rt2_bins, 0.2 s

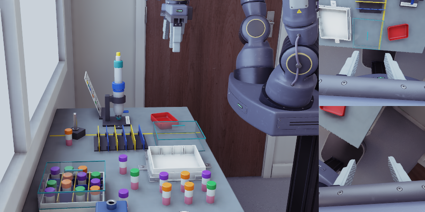R 367 -234 261, 9 10 -99, 61 -80 -2, 64. L 417 132 299, 0 0 -100, 0 -100 0, 50. Base. Camera 608 1309 528, -12 -94 -33, -99 12 3

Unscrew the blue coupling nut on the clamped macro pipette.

0 142 148 120 136 115 164 108 121 158 136 128 128 128 139 128 128 128
